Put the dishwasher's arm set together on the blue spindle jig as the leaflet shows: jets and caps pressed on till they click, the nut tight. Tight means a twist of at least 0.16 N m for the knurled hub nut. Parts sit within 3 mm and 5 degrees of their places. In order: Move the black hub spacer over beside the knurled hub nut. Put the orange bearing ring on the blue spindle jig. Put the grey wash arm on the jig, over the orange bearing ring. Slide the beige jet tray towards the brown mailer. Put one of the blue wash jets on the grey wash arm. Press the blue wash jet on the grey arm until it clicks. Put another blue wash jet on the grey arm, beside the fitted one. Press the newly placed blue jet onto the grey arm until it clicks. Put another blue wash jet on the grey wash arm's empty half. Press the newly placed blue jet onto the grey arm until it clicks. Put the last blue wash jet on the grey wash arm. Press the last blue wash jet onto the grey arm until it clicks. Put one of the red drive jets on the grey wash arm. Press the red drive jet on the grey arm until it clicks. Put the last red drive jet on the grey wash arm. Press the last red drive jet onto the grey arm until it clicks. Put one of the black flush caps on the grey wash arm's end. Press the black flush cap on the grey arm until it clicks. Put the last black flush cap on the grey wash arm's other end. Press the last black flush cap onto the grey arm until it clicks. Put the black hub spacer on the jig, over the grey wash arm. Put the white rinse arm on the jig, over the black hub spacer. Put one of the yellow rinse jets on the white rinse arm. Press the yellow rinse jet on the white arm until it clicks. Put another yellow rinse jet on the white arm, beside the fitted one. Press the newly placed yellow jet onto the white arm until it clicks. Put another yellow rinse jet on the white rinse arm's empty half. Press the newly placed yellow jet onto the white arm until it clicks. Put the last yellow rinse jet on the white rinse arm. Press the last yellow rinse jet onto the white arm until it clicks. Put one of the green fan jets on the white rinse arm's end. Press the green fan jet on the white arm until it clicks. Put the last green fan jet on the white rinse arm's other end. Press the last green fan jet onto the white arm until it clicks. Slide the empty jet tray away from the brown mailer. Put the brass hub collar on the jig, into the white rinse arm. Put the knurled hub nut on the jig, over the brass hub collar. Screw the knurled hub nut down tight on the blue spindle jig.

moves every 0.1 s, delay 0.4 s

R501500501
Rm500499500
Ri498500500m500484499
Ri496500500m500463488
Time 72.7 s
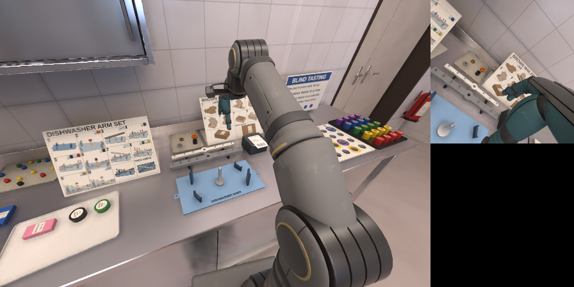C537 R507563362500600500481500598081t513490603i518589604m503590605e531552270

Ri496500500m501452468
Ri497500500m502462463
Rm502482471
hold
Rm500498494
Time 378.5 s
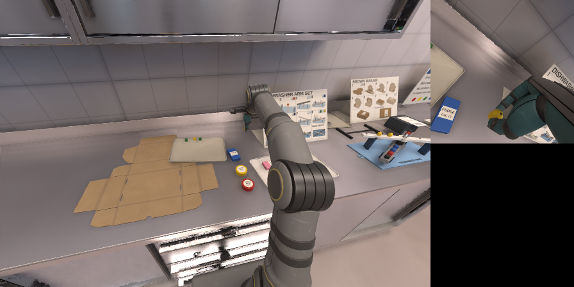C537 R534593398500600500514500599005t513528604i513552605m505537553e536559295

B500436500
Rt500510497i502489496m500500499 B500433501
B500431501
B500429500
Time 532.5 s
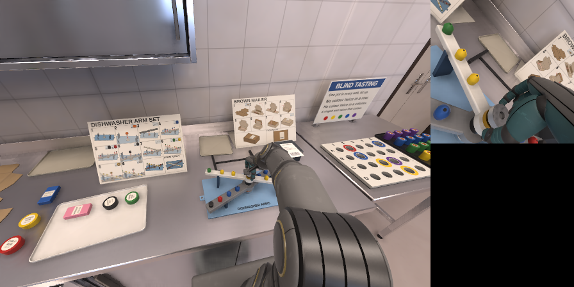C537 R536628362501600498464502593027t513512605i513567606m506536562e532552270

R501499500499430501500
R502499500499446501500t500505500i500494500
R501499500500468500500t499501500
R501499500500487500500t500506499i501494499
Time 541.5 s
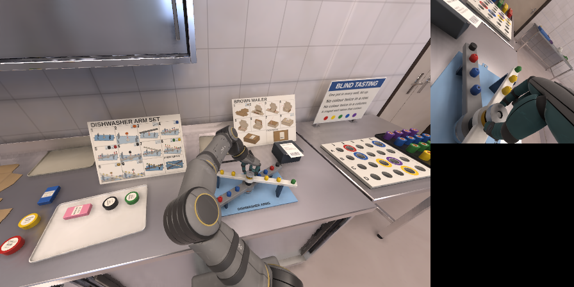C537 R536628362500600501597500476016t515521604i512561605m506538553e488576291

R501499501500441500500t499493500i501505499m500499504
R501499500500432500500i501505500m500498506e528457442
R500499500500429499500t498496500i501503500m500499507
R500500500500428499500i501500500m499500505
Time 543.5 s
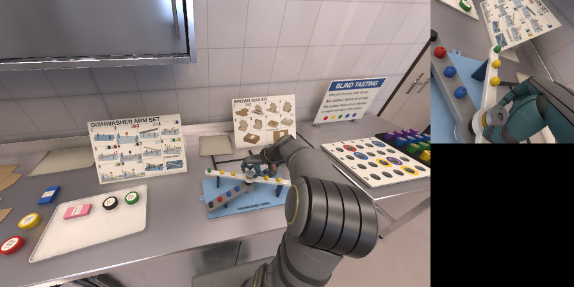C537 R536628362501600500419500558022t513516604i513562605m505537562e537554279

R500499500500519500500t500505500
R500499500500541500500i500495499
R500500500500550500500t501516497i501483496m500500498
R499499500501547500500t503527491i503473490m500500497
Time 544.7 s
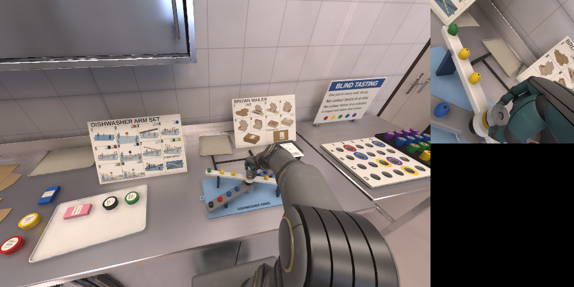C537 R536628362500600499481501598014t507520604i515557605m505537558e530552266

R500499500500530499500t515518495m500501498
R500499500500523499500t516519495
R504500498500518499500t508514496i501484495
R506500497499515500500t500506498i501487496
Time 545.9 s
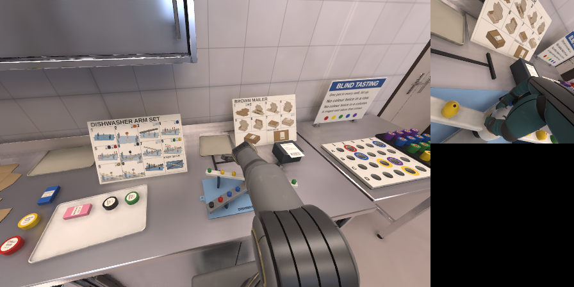C537 R535628363500600500564500576009t517525603i515556605m505538553e524553268

Rt500508498
R502498495t500507498i500489496
Ri500489497
Rt499506498
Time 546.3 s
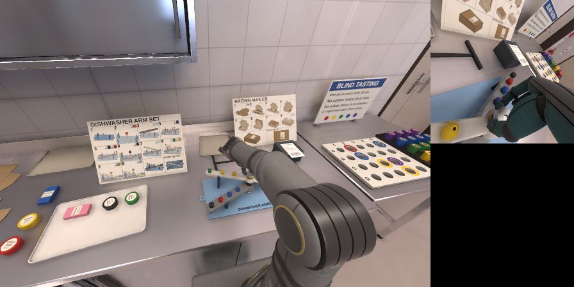C538 R535628363499600501585500552007t514526603i516554605m505538553e535553275

Ri500490497
R503499496499503500500t498501500i499494498
R503499496499505500500t498499501i499496499
R503499496499508500500t498498501i499498499m500500501
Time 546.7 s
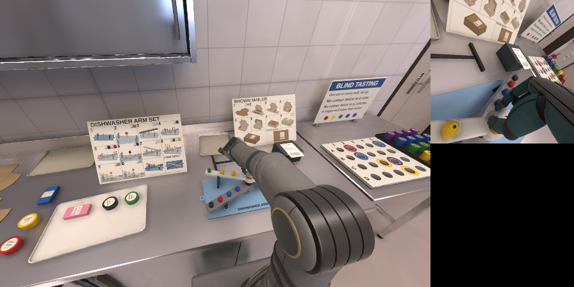C537 R534628364499600501580500560003t515530603i515553605m505538553e531553273

R503499496499509500500t498497501i499498499m500499502
R503500496500508500500i498499499m500499504
Rt498497500m500499504
Rt499497500m500500504
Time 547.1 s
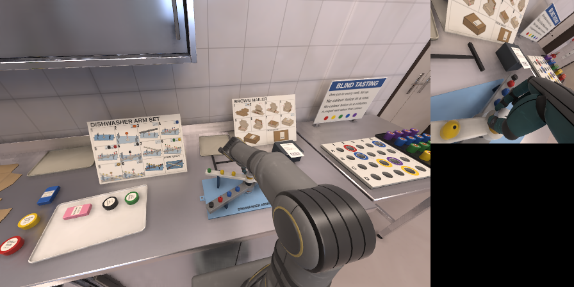C537 R534628364499600501582500557005t515529603i515554605m505538553e534553275

Ri498500500m500500503
R504499496t499497501i498501500m500500505
hold
Ri498501500
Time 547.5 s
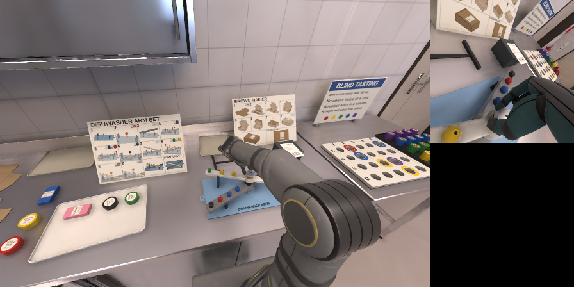C537 R534628364499600502586500552007t513526604i515555605m505537557e536554277

hold
Ri497499500
hold
R500500500500500500500i498496499
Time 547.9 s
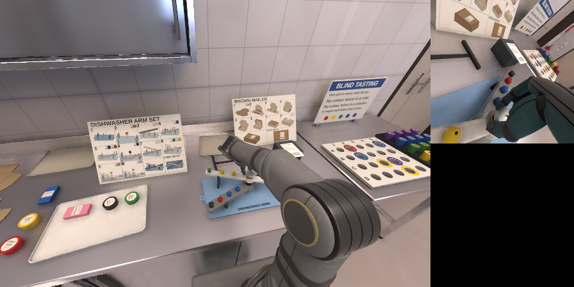C537 R534628364499600502586500551011t513523604i515556605m505537561e536554277

hold
Ri499495499
Ri499495499
Ri500494499
Ri500494498
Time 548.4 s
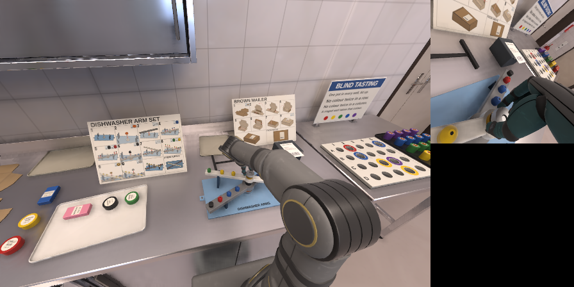C537 R535628364499600502586500551013t512522605i512559606m505537562e536554277

R500500499499502500500i500494498
R500500499499505500500t501501499i500494498
R500500499499508500500i500493498
R500500499500509500500
R500499498500507500500
R500499498i500493499
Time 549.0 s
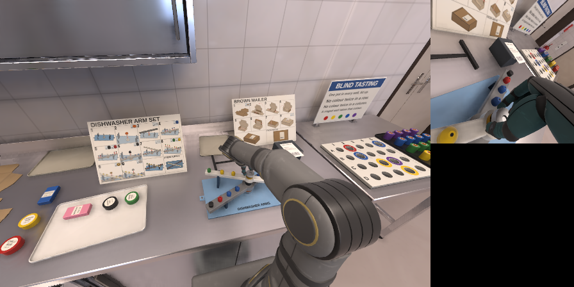C537 R535628364499600502587500550013t512522605i512558605m505537562e536554278

hold
hold
Rt499501501i500492499
hold
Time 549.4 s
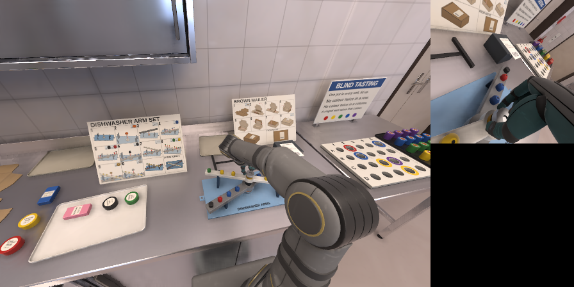C537 R535628364499600503591499542012t513523604i512557605m505537562e539555280

R500500498499501500500i501492498
R499500498499504500500
R499500498499506501500
R499500497499508501500
R499500497499508500500t500501499
Rt500500499i500492498
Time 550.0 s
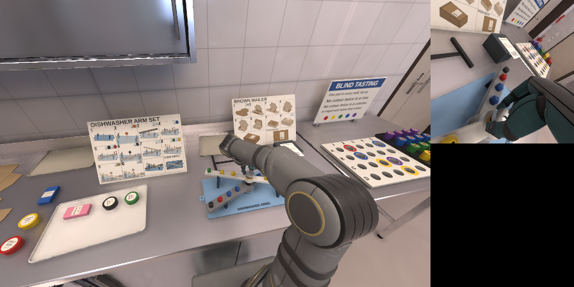C537 R535628365499600503591499541012t513523605i512557606m505537562e539555281

hold
hold
hold
R501499492497500500500t500495500i500496498
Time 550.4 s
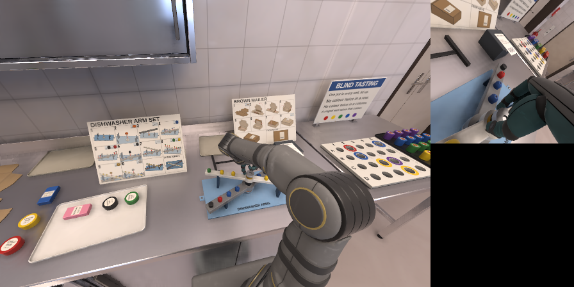C537 R535628365499600503594500534011t513523605i513556606m505537562e541556283

R503499488496500500500t500489501i499503499
R503499488i499505499
R503499490498499500500t500493500i498506499
R501499493499485501500i498503499
R499501498498469501500
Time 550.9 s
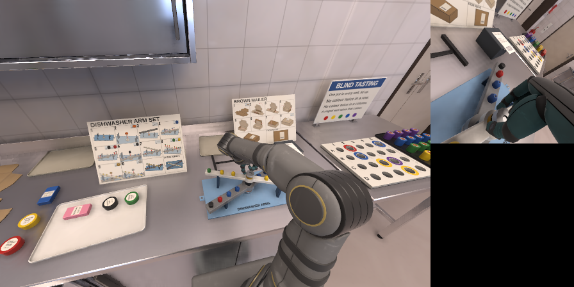C537 R535628364500600502595500533013t513521604i513557605m505537562e541556283

R499502499498456500500i500501500
R500501500500448500500i500501500
R501498502502443500500i501499500
R501496503503442500500
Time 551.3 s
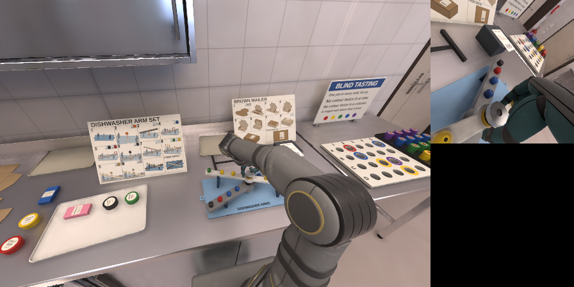C537 R535627362499600500593501536026t512513605i512565604m505537562e538554280

R502497502503445500500i502497501
R502499501501447500500
R503500501500447500500
R502500501500446500500
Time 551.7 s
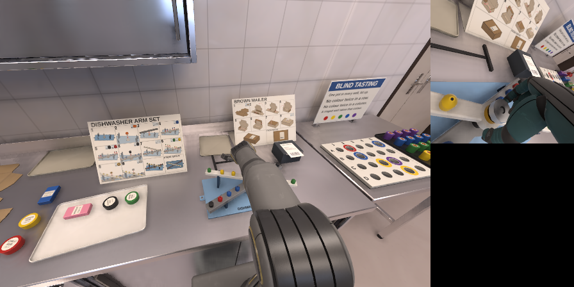C537 R535628361499600497552503585028t512513604i511568604m505537562e522553264

R502500502501443501500
R501500502501437502500i499501500
R501500502501432502500t500505500i499495500
R500500502501429502500i500495500
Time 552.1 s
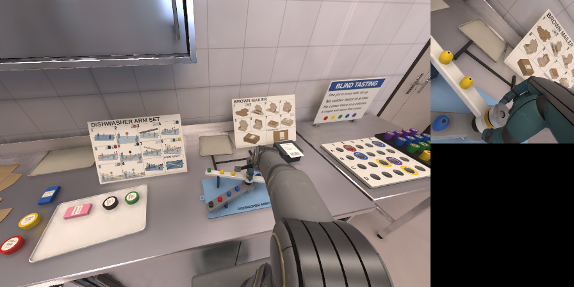C537 R535627361500600498492502600027t512512604i513566605m505537562e529552265

R501500501501438502500i500495500
R501500500500460501500t500504500i500495500
Rt500503500
Rt501511498i502488497m500500498
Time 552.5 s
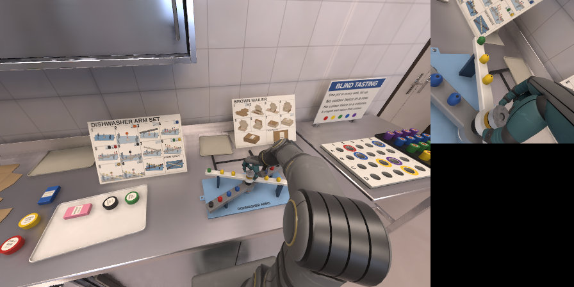C537 R535628362500600498428501569024t513514604i512564605m505537562e536554279

Rt502521494i503480493m500500497
Rt502521494
R501499500500501500500i502482494m500500497
R500499501500510500500t501518495i502484495m500500497
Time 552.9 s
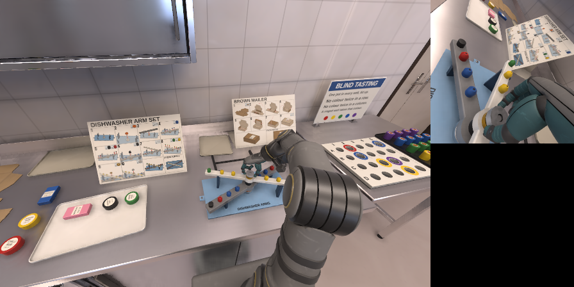C537 R535627362500600499405500532019t513517605i513560606m505537562e539556286

R500499501500522500500t502521494i502481494
R500499501500531500500t503525492i503478492m500500497
R500499501500535500500t504528490i503475490
R500499501500536500500t506529489i503473489m500500498
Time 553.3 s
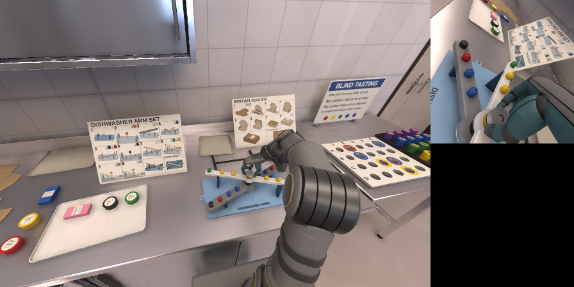C537 R536628361500600499405500531015t513519604i513557605m505537559e539556286

R500499501500536500500t509529490m500500498
R501499501500536500500t511527491i500475490m500500498
R501499501500535499500t514525492i499477491
R501499500501529499500t516523493i497480492m500501498
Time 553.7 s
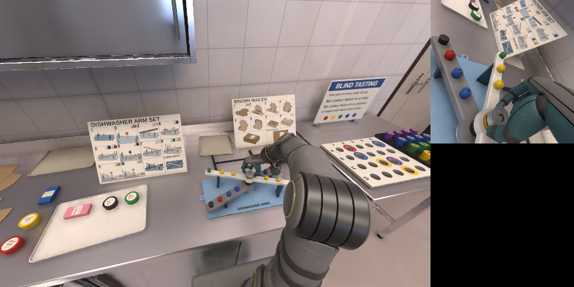C537 R535628362500600499418500557015t509520604i515557605m505537556e537554280

R501500501500500500500t519521493i495481492
R499500500t519520493i492480491
Rt521521493i498480492
Rt509519494i500483494
